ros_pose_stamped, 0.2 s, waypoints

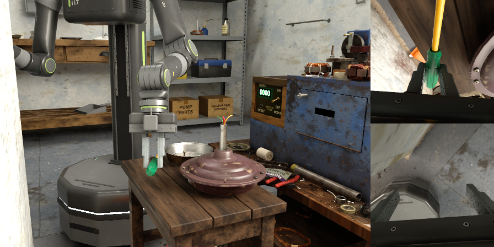R 424 -234 624, 0 0 -100, 0 -100 0, 110. L 529 455 515, 25 10 -96, -29 96 2, 23. Camera 1217 816 778, -91 -36 -21, -37 93 0
right_pose: {position: {x: 0.4243, y: -0.2343, z: 0.6241}, orientation: {x: 1.000, y: 0.000, z: -0.001, w: 0.001}}
right_gripper: {position: 0.1100}
left_pose: {position: {x: 0.5289, y: 0.4555, z: 0.5153}, orientation: {x: -0.143, y: 0.980, z: 0.032, w: 0.134}}
left_gripper: {position: 0.0228}

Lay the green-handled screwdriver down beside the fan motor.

right_pose: {position: {x: 0.4243, y: -0.2345, z: 0.6240}, orientation: {x: 1.000, y: 0.000, z: -0.001, w: 0.001}}
left_pose: {position: {x: 0.5498, y: 0.4866, z: 0.5027}, orientation: {x: -0.319, y: 0.935, z: 0.056, w: 0.143}}
left_gripper: {position: 0.0000}
